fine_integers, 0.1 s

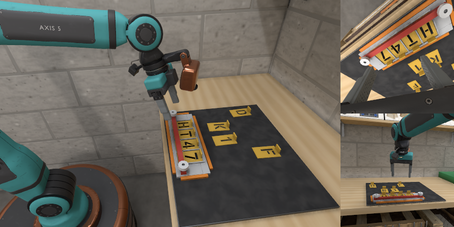R 480 180 162, 29 -1 -96, 3 100 0, 80. Camera 605 -293 507, -21 77 -60, 97 24 -3
47997,18030,16174,417,28471,-64,7954

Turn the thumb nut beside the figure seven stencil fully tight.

done
